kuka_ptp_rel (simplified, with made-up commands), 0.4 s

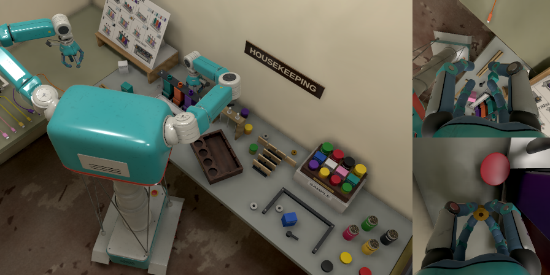R joints 75 43 -81 80 84 -80 -52, 516 -219 48, -4 -8 -100, -26 96 -7, 20, tips 0 -17 122, 16 0 123, 0 17 122, -17 0 123. L joints 103 88 -89 123 -69 84 106, 369 321 271, -1 -1 -100, 60 80 -1, 35, tips 0 24 123, 24 0 123, 0 -24 123, -24 0 123. Torso joints 433. Base. Camera -757 -468 1545, 55 8 -83, 19 -98 4

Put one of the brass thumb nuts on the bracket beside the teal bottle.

R: PTP_REL {A1 8.64, A2 1.00, A3 2.86, A4 2.06, A5 6.20, A6 -7.82, A7 0.20}
R: GRIP(5.1)
L: PTP_REL {A1 -0.14, A2 -0.05, A3 -0.09, A4 -0.01, A5 -0.13, A6 -0.15, A7 -0.03}
L: GRIP(34.8)
SET_torso({t1 1.0})
